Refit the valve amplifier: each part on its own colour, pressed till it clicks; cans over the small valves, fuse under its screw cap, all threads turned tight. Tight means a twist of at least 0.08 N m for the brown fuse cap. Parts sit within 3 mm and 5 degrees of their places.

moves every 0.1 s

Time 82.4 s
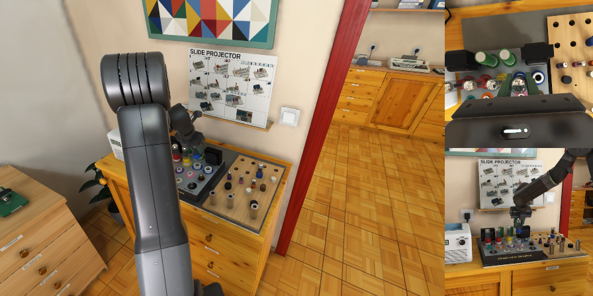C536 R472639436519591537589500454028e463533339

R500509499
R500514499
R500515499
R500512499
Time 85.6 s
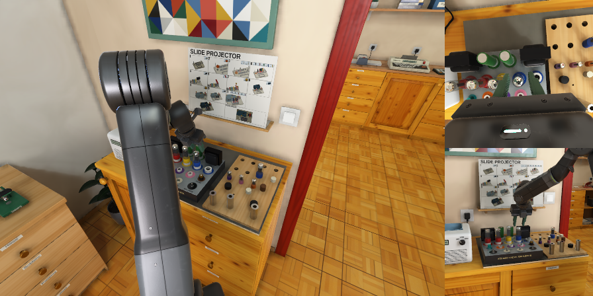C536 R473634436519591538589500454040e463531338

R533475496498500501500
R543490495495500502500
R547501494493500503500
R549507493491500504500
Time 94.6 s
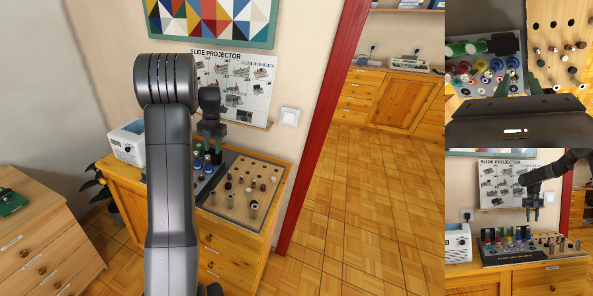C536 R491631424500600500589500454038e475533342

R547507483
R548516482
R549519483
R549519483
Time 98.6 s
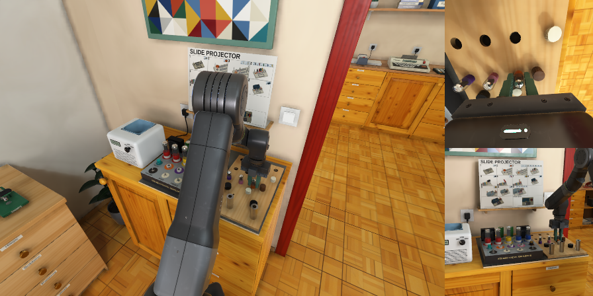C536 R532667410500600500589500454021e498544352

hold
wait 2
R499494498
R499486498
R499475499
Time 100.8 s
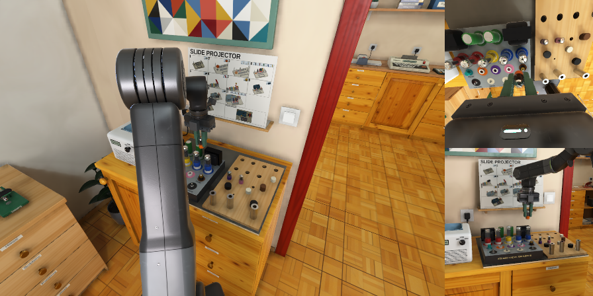C536 R475622424500600500589500454020e469531338

R450496511
R450500511
R451505511
R454514510
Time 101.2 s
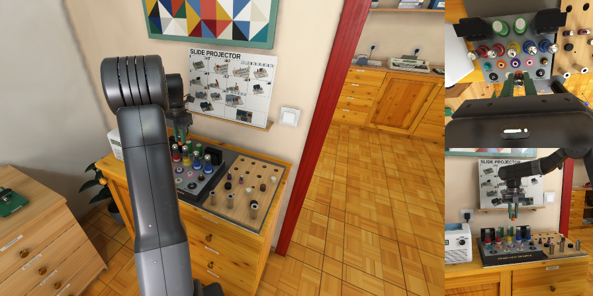C536 R453623430500600500589499454020e460535342

R458524509
R467532507
R479537504
R489535502
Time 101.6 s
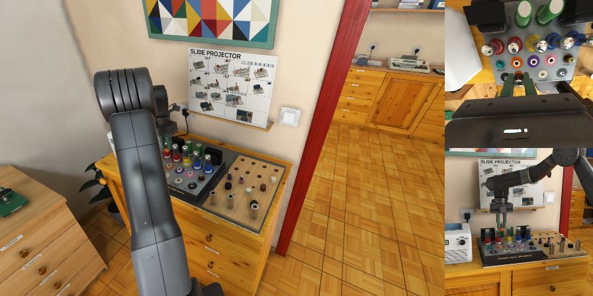C536 R439636433500600500589499454020e452542349

R496529500
R499519499
hold
hold
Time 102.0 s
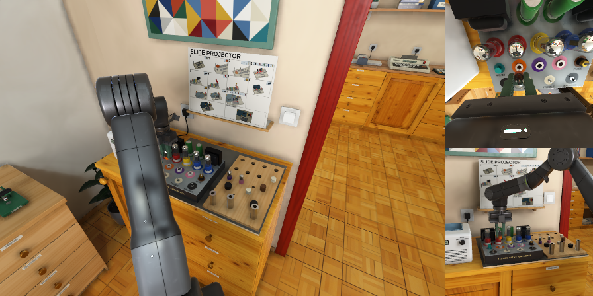C536 R437645433500600500589500454020e450545351

hold
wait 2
R501500500
hold
hold
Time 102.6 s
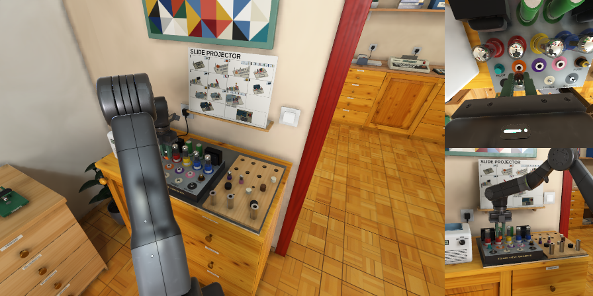C536 R438645434500600500589500454020e450545352

hold
R500504498
R500509498
R500514499
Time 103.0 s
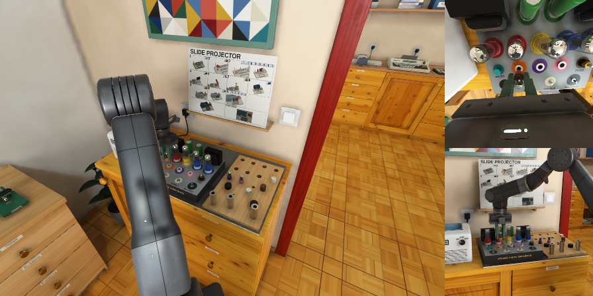C536 R438647434500600500589500454020e450546352

R500516499
R500513499
R500508499
R501506499
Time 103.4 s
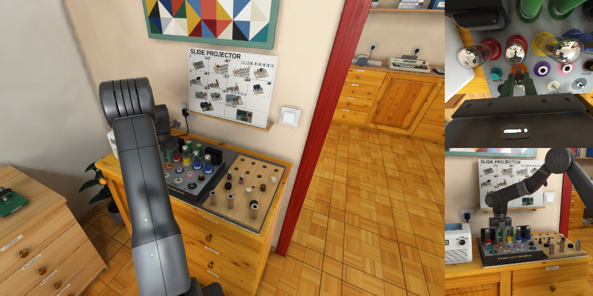C536 R438653434500600500589500454020e450548354

R501506499
R500506499
R500508499
R500511499
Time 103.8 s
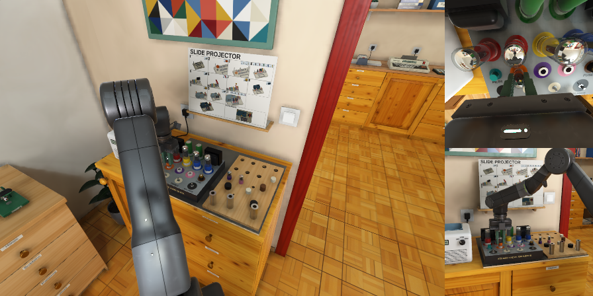C536 R438655434500600500589500454020e449549355

R500512499
R500509499
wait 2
R500504499
R500499499
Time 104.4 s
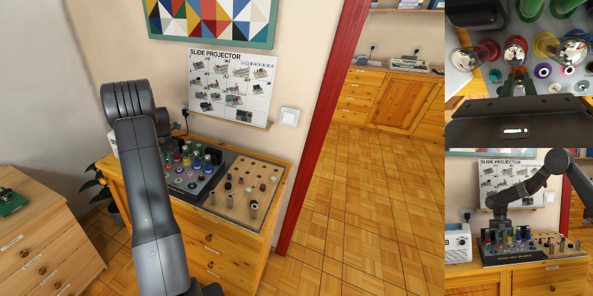C536 R438655434500600500589500454020e449549356

R500498499
hold
hold
R500498499501500500515
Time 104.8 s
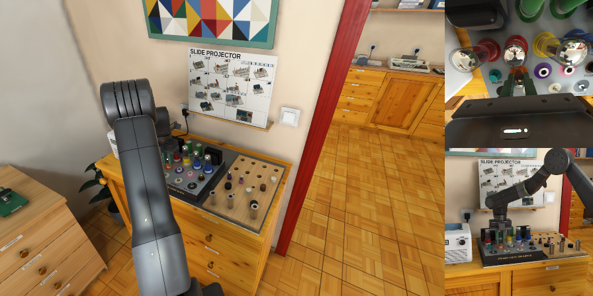C536 R438655434500600500589500454020e449549355

hold
hold
hold
hold
hold
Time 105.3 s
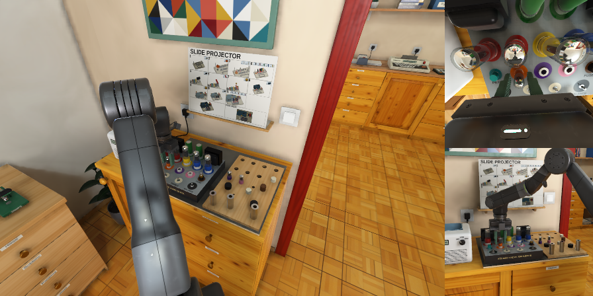C536 R438655434500600500589500454035e449548355

R501493499
R501482499
R504469498
R509460496
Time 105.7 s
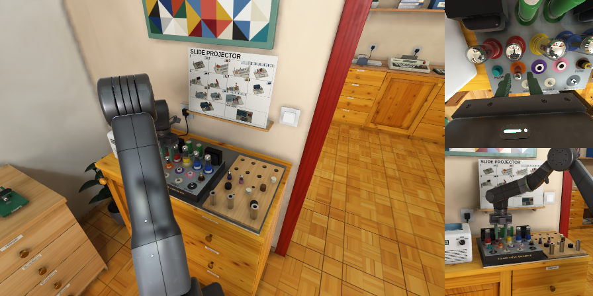C536 R439646433500600501589500454035e451545352

R519459494
R531464491
R542474489
R548485487
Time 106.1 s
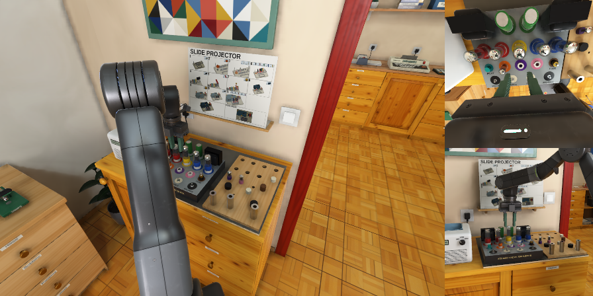C536 R451633430500600501589500454035e458537345

R550494486
R550501486
R550505486
R550507486
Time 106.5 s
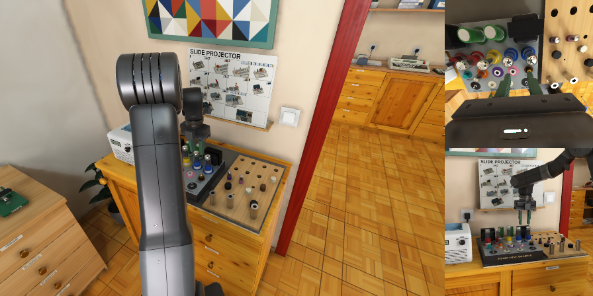C536 R475633424500600500589500454035e468533341

R550506486
R550507486
R550507486
R550507486
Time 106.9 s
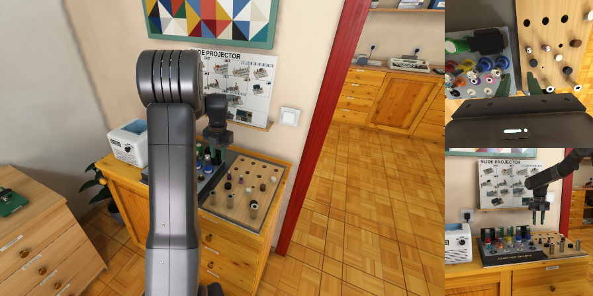C536 R497636418500600500589501454035e477532340

R550507486
R549507486
R549508486
R549510486
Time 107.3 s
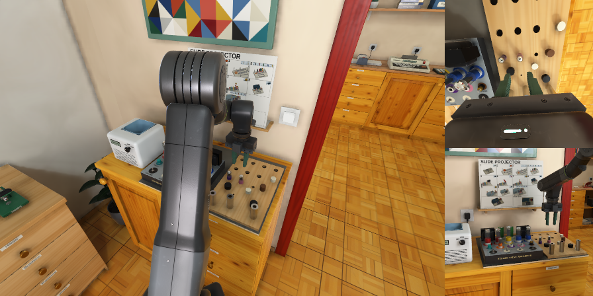C536 R519640413500600500589501454035e487532340

R548514486
R546519486
R540524488
R531530491
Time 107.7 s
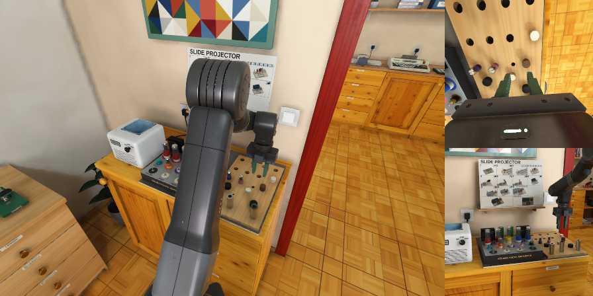C536 R538650408500600500589501454035e497536343

R520530494
R510526496
R503518497
hold
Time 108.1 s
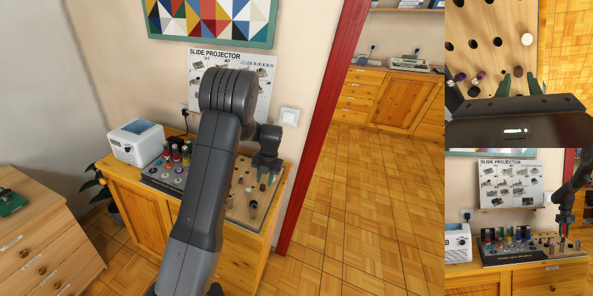C536 R542660406500600500589500454035e502541347

hold
hold
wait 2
R499499500
hold
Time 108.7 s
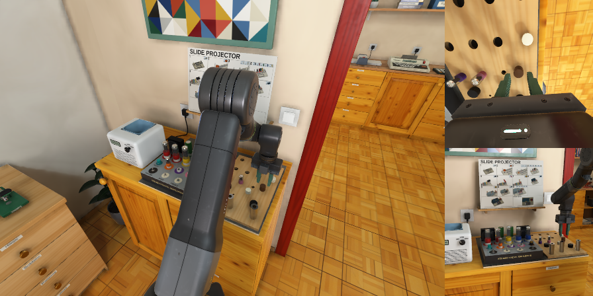C536 R542660406500600500589500454035e502541347

hold
hold
R499505499
R499512499
R499517499
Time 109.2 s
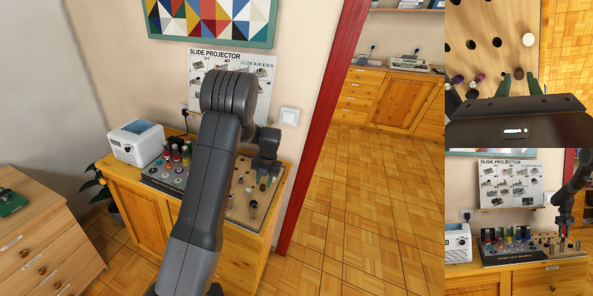C536 R542663407500600500589500454035e502542349

R500517499
R500513499
R499508498
R499504498
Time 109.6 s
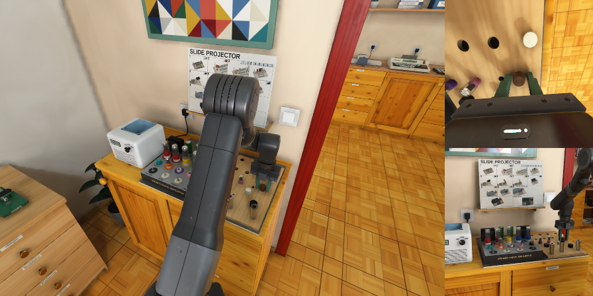C536 R542669406500600500589500454035e503545352

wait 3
R500499499500500500465
hold
R499499499
hold
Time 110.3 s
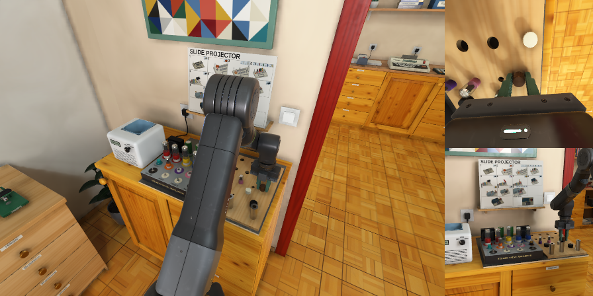C536 R542669406500600500589500454023e503546352

hold
hold
R498494499
R496485499
R488477500
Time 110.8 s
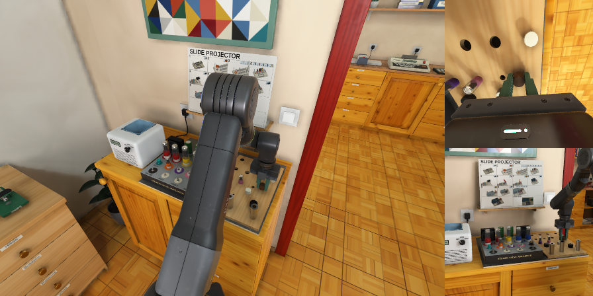C536 R541666407500600500589500454023e502544350

R477473501
R465472502
R456473503
R451476504
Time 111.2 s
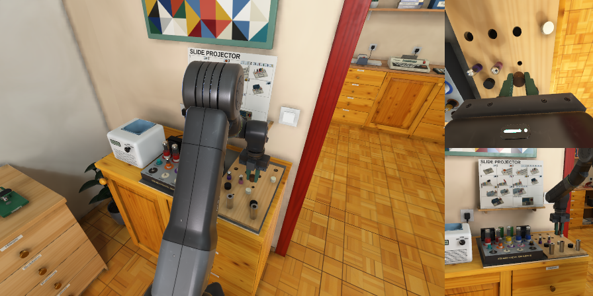C536 R527655408500600500589500454023e493537345

R449479505
R448481505
R448482504
R447483504
